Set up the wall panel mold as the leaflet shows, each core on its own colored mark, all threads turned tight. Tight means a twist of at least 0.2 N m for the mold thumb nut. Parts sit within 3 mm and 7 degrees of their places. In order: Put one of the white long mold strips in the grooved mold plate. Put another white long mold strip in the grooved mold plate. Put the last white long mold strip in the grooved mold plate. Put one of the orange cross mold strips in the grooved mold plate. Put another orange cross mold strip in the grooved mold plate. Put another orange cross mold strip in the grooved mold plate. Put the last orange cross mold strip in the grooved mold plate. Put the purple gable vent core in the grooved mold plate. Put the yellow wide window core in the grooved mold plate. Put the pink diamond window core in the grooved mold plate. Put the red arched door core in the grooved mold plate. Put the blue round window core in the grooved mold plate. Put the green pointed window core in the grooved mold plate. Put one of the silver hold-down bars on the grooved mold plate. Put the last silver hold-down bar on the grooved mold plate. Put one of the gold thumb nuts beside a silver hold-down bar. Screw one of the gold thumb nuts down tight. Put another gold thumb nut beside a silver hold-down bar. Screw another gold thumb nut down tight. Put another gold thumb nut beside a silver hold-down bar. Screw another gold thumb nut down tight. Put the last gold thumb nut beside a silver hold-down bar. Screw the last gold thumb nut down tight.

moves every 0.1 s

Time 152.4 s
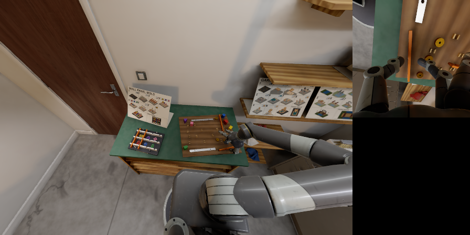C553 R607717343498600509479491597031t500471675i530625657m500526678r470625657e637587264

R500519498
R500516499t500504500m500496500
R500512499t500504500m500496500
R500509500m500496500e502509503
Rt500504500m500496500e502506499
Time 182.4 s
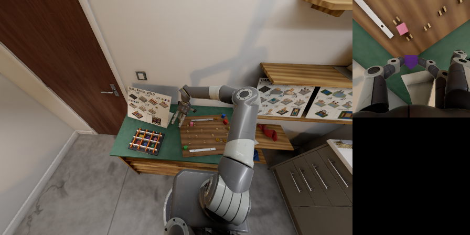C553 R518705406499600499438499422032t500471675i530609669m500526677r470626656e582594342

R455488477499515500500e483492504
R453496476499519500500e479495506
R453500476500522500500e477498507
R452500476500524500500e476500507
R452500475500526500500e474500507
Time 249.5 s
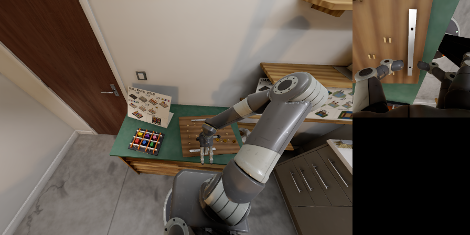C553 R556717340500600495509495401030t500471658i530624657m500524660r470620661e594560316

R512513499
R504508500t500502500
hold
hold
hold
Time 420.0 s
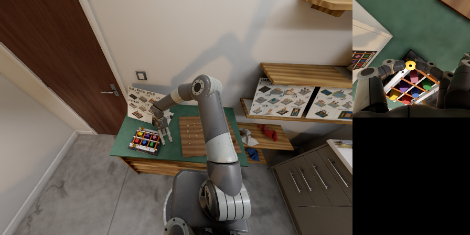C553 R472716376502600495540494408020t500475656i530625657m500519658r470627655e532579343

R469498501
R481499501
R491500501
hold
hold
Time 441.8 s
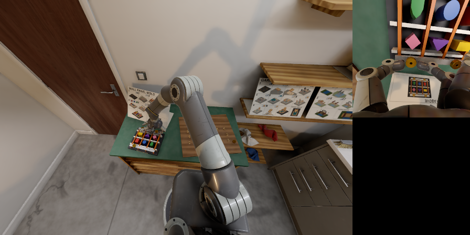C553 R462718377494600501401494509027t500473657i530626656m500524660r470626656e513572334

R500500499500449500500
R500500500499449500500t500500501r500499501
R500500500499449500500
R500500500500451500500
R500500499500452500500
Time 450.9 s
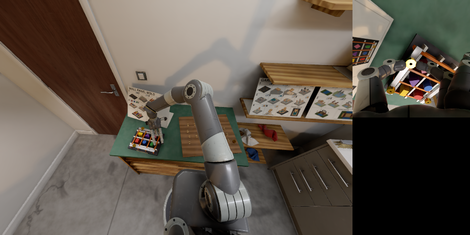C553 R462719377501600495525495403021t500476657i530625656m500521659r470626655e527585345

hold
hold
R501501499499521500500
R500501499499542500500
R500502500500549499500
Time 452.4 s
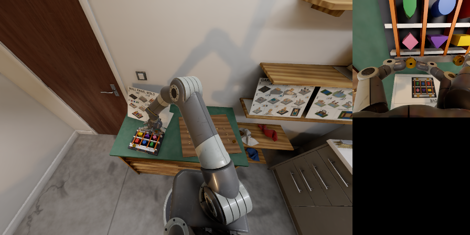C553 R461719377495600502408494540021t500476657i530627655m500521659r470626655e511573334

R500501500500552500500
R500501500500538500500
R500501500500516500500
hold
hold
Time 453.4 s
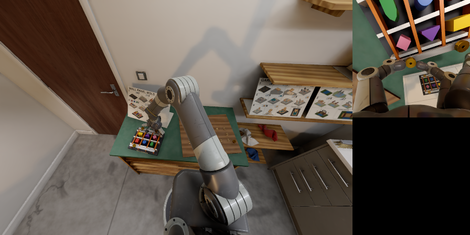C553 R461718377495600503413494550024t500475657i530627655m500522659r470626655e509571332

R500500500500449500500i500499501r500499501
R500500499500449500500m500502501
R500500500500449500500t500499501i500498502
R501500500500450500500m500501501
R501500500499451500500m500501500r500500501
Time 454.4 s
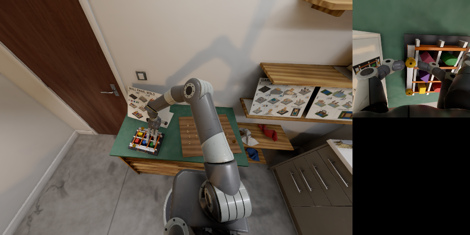C553 R462718377499600494484494401029t500472658i530625657m500525660r470625657e526582343

R500500500500452500500
R500500500500465500500
R500500500500485500500
R500500500500497500500
hold
Rt500502500m500499500
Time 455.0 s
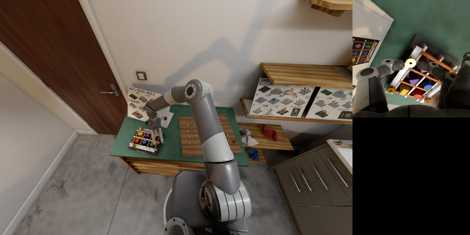C553 R462718377501600494525494403029t500472658i530625657m500525660r470625657e527585344

R501502500t500506500m500495500
R501504500
R500504500m500495500
R500502499500499500500t500498500m500499500
Rt500501499i500498502m500495498r500498501
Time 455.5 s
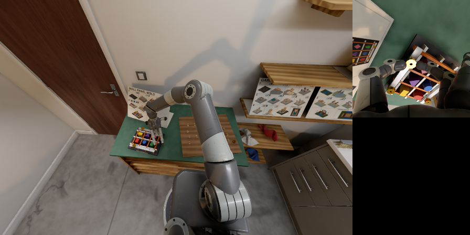C553 R462719377501600494526494404022t500476658i530625657m500521660r470625657e526585345

R500502499500501500500i500495504r500497503
R500501499500502500500t500503499i500494505r500495504
Ri500495504r500494505
Ri500497503r500497502
Ri500497502
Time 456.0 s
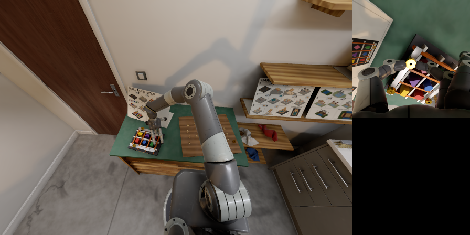C553 R462719377501600495524494403021t500476657i530619662m500520660r470615666e527585344

Ri500502498r500505496
Ri500508493
hold
Rr500505496
Rr500505496
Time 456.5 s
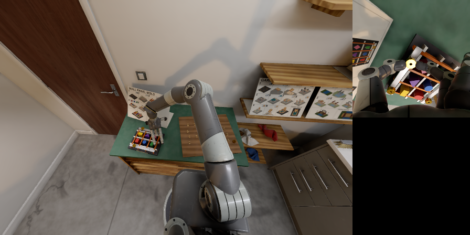C553 R462719377501600495524494403021t500476657i530626656m500520660r470618663e527585344

Rr500505496
Rr500505496
hold
hold
hold
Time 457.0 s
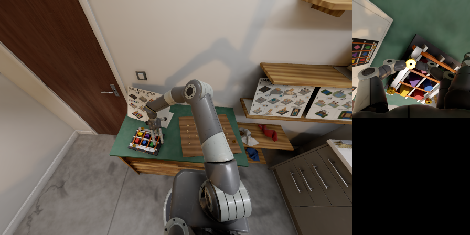C553 R462719377501600495524494403021t500476657i530626656m500520660r470624658e527585344

R500501499500521500500
R500501499500543500500
R500501499499549500500
R500501500499549500500
R500501500500549500500e495493496
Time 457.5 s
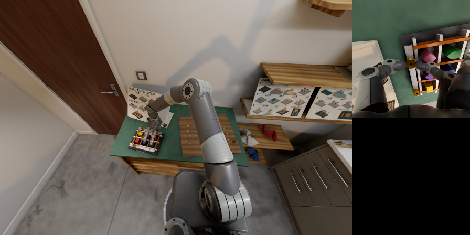C553 R462719377497600495448494415021t500476657i530626656m500520660r470624658e525582343

R500501500500549500500
R500501500500549500500
R500501500500548500500
R500501500500549500500
R500501500500550500500
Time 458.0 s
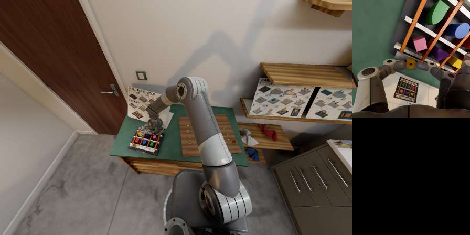C553 R461719377494600500400494493021t500476657i530626656m500520659r470624658e519576339

R500501500500551500500
R500501500500551500500
R500501500500551500500
R500501500500551500500
R500501500501537500500r500502498
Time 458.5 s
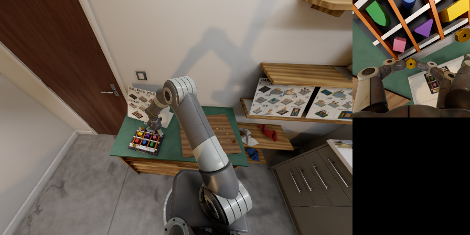C553 R462719377496600505438494578021t500476657i530626656m500521659r470624658e507572331

R500501500501515500500
R500501500500503500500
hold
hold
R500499500t500501500m500498500
R500497500t500499500m500500501
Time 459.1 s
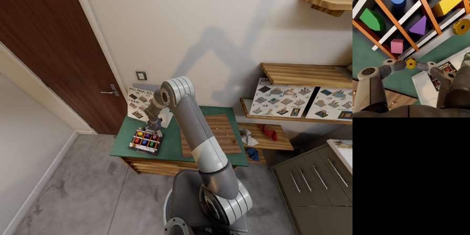C553 R462719377497600505444494583021t500476657i530626656m500521660r470626656e505571329

R500497500500485500500t500498500m500502500
R500498500500464500500t500497500m500503500
R501499501500452500500m500504499r500499501
R501500501500449500500i500499501m500503500
R500500500500449500500
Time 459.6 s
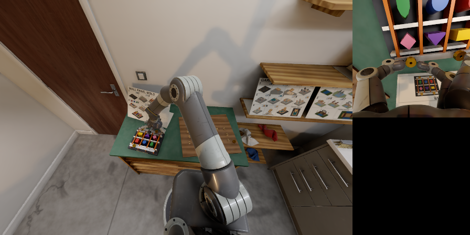C553 R461718377494600502405494530027t500473658i530626656m500524660r470625656e513573335

R500500499500449500500
R500500500500450500500
R500501500500451500500
R500500500500452500500
R501500499500452500500
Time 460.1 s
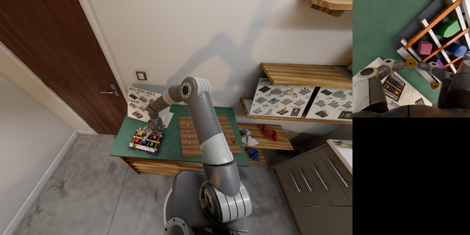C553 R461718377495600497421494439028t500473657i530625657m500525660r470625657e523579341

R500500500500451500500
R500500500500451500500
R500500500500452500500
R500500499500452499500
R501500500500458499500
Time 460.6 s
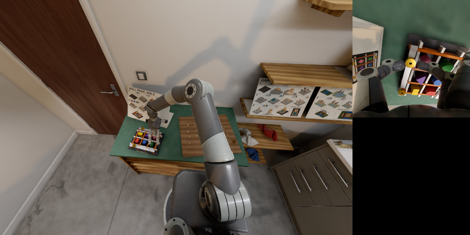C553 R462718377500600494504494400028t500473657i530625657m500525660r470625657e527584344

R500500500500477500500
R500501500500494500500
R500500500
hold
R500500500t500506500m500495500
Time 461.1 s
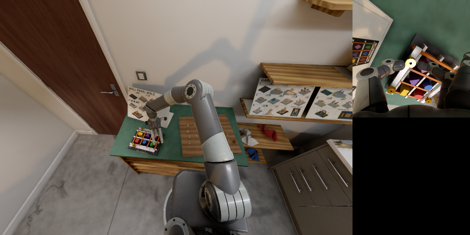C553 R462718377501600494524494403028t500473657i530625657m500525660r470625657e527585345

R501503500
R501504500m500495500
R500503499499499500500t500499500m500495500
Rt500501499i500498501m500495497r500498502
R501503499500501500500i500497503r500496504
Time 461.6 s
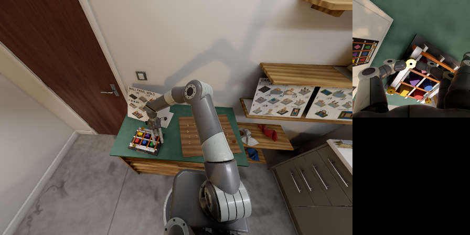C553 R462719377501600494525494403021t500476657i530624657m500520660r470625657e527586345

R500502499500502500500i500495504m500496498
R500502499i500495504
Ri500497502r500498501
hold
Rr500499501
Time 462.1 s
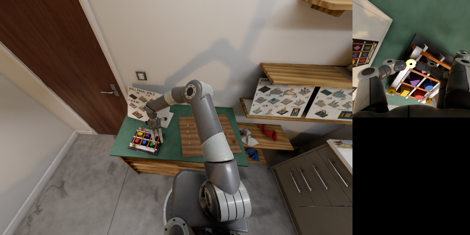C553 R462719377501600494523494403021t500476657i530614666m500520659r470620661e527586345

Ri500505496r500507494
hold
Ri500505496
Ri500505496r500504496
Ri500505496
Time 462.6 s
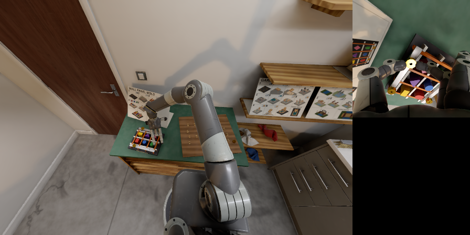C553 R462719377501600494523494403021t500476657i530617664m500520659r470624657e527586345

Ri500505496
Ri500505496
hold
hold
hold
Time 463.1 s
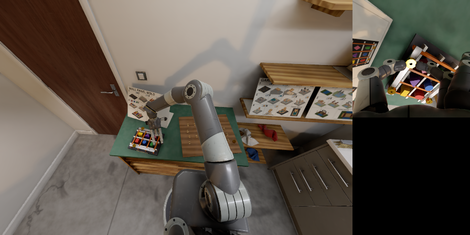C553 R462719377501600494523494403021t500476657i530623658m500520659r470625656e527586345

R500502499500521500500
R500502499500542500500
R500502499500549500500
R500502499500550500500
R500502500499550500500
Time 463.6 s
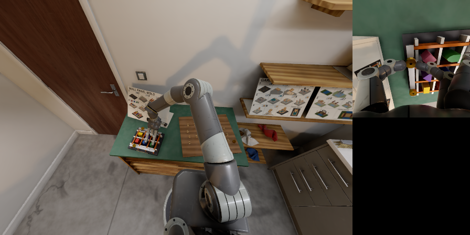C553 R461719377497600495456495410020t500476657i530624658m500520659r470625656e525582343

R500502500499550500500
R500502500500549500500
R500502500500549500500
R500502500500550500500
R500502500500551500500e485491490
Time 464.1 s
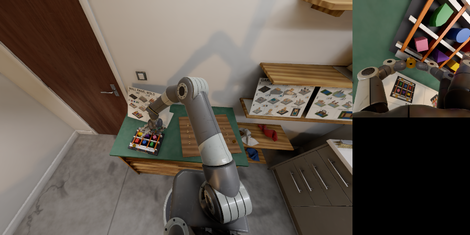C553 R461719377494600499401494484020t500476657i530624658m500520659r470625656e518576338

R500502500500552500500
R500502500500552500500
R500502500500551500500
R500502500500551500500
R500501500500538500500
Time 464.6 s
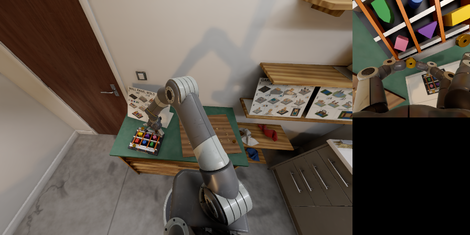C553 R461719377496600504433494574020t500476657i530624658m500520659r470625656e507572331

R500501500500517500500
hold
hold
R500500500i500502498m500497499r500502498
R500498500500496500500t500501500i500501500m500499500r500501499
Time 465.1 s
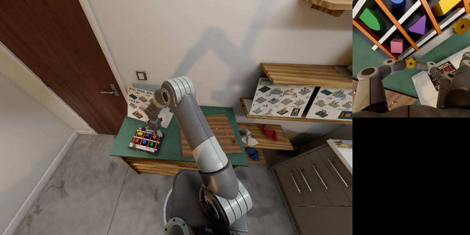C553 R462719377497600505444494583020t500476657i530624658m500520659r470625656e505571330

R500498500500478500500t500499500m500501500r500501500
R500499500500459500500t500497500i500499501m500503500
R501499500500450500500m500503500
R500500500500449500500m500504500r500501500
R500500500500449500500
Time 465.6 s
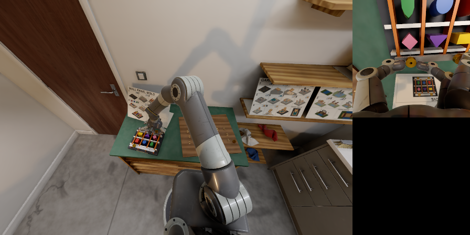C553 R461718377495600502403494524026t500474657i530624658m500523659r470625656e514573335

R500500500500449500500t500499501i500501499m500502501
R500500499500450500500r500499501
R500500500500451500500
R500500500499452500500
R500501500499452500500i500502498
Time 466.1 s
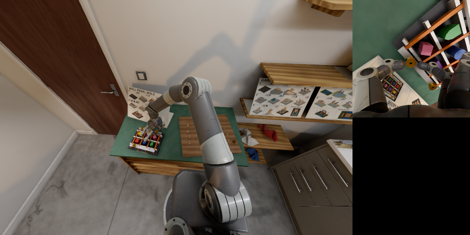C553 R461718377496600496425494434029t500472658i530623659m500525660r470625656e524579341

R501501500500452500500
R501500499500452500500
R500500500500452500500
R500500500500452500500i500503497
R500500500500465500500
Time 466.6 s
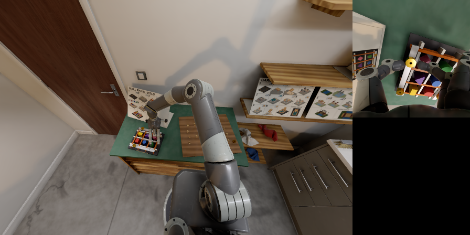C553 R462718377500600494509494401029t500472658i530623659m500525660r470625657e527585344

R500500500500485500500
hold
R500500500500500500500
hold
Rt500501500i500502498m500499500
R500501500t500505500m500495500
R500503500
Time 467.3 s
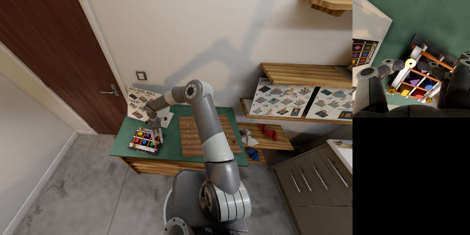C553 R462718377501600494523494403027t500474658i530622660m500524660r470625657e527585345

R500504500m500495500
R501502499500499500500t500499500m500499500
R501502499t500501499i500502498m500495497r500497503
R500502499500502500500i500500499r500495504
Rt500502499i500499500m500495498r500494505
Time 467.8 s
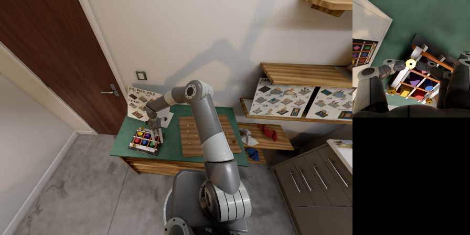C553 R462719377501600494522494403021t500476657i530620661m500520659r470623659e527586345

Rr500495504
Rr500497503
hold
Ri500505496r500502498
Rr500506494
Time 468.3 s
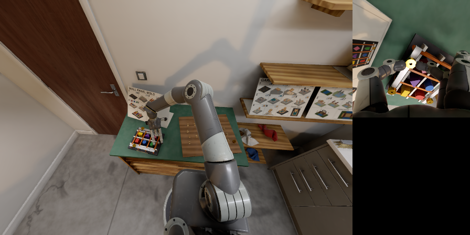C553 R462719377501600494522494403021t500476657i530615665m500520659r470618663e527586345

hold
Ri500505496r500507494
Ri500505496
Ri500505496
Ri500505496
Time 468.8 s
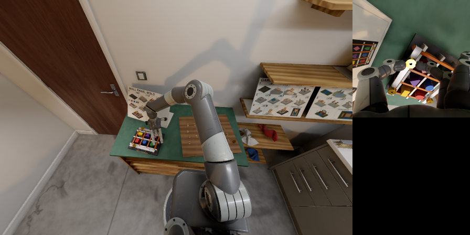C553 R462719377501600494522494403021t500476657i530621660m500520659r470627655e527586345

hold
hold
hold
R501501500500521500500
R500501500500542500500
R500502500500549500500
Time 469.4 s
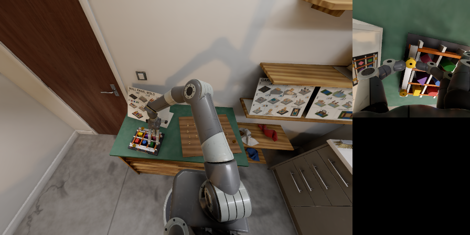C553 R461719377499600495481494402021t500476657i530623659m500520659r470627655e526584344

R500502500500550500500i500505496
R500501500499550500500
R500501500499549500500i500503497
R500501500500549500500i500501499e492491494
R500501500500549500500
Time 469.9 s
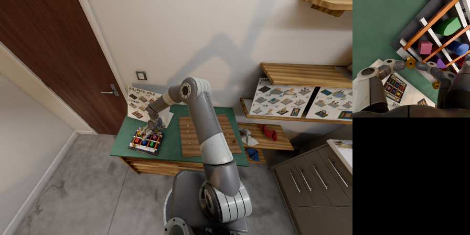C553 R461719377495600498409494459021t500476657i530627655m500520659r470627655e522579341

R501502500500549500500
R501501500500550500500
R500501500500551500500
R500501500500551500500
R501501499500551500500
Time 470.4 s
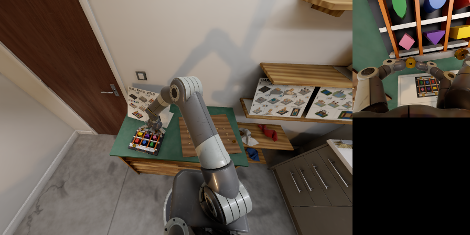C553 R461719377495600503415494553021t500475657i530627655m500520659r470627655e512573335

R501501499500550500500
R500501500500537500500
R500501500500516500500
hold
hold
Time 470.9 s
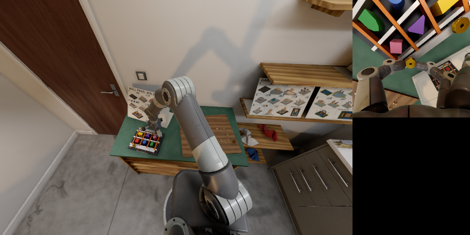C553 R461719377496600505446494584021t500475657i530627655m500519659r470627655e505572330

R500499499m500497499
R501497499500496499500t500501500m500499500
R501498499500477499500t500499500m500501500
R500499499500457500500t500497500m500503500
R500500500500448500500t500495500m500504500
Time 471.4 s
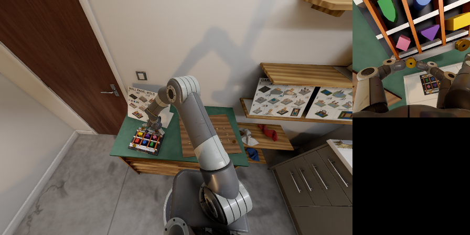C553 R462718377495600504415494552023t500475657i530627655m500521660r470627655e510572332

R501500500500447500500t500497500m500504500
R500500500499448500500i500499501m500503500r500499501
R500500500499449500500m500502500
R501500500500451500500t500500501i500499501e522514514
R500500500500452501500i500499501r500499501
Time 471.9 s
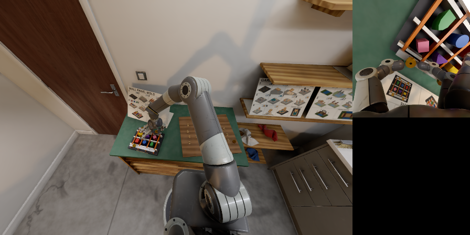C553 R462718377495600498410494457029t500472657i530626656m500525660r470626656e522578340

R500500500500452500500
R500500500500452500500
R500500500500452500500
R501500500500453500500
R501500500500453500500
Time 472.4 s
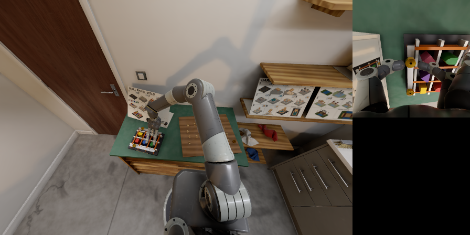C553 R462718377498600494481494402029t500472658i530625656m500525660r470625657e528584344

R500500499500452500500e513518509
R500501499500456500500e520525512
R501500501500475500500
R500500500500493500500e503507503
hold
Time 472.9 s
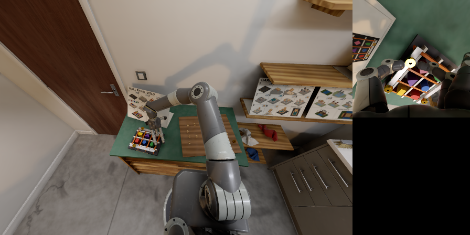C553 R462718377501600494532494405029t500472658i530625657m500525660r470625657e534591348

hold
R501504501t500505500m500495500
R500507500
R500505499500499500500t500505500
R500502499t500499500m500500501
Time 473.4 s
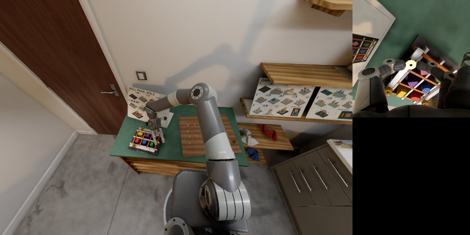C553 R462720377501600494532494405024t500475658i530625657m500522660r470625657e534592348

R500501499500501500500t500504497i500496503m500492496r500498502
R500502499500502500500t500510495i500493506m500483491r500494505
Rt500514493i500493506m500477487r500491508
Ri500492506m500479489r500492507
Rt500514493i500492506m500479489r500492506
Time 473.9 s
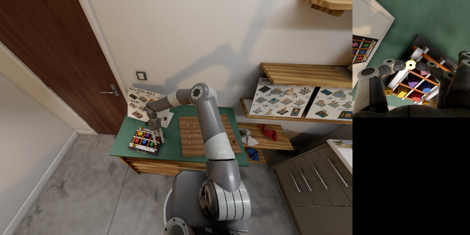C553 R462720377501600494531494405021t500475657i530616664m500520658r470617664e534592348

Ri500492506r500492506
Ri500508493r500505496
Ri500512490r500505496
Ri500512490
Rr500505496
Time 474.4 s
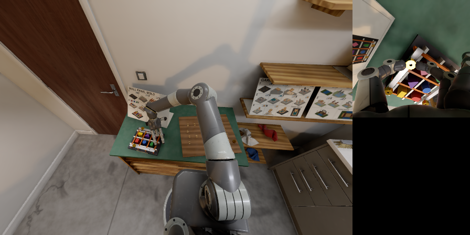C553 R462720377501600494531494405021t500476657i530624657m500520658r470615665e534592348

Ri500503498r500509493
Ri500502498r500509492
hold
hold
hold
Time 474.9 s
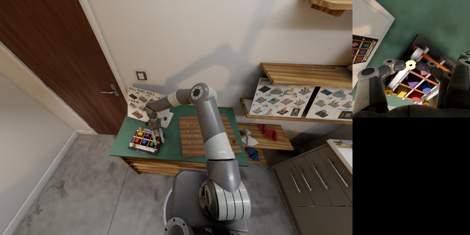C553 R462720377501600494531494405021t500476657i530621660m500520658r470621660e534592348

hold
R500501499500521500500
R500501499500542500500e491487495
R500501499500549500500e483480491
R500501499500549499500e482481490
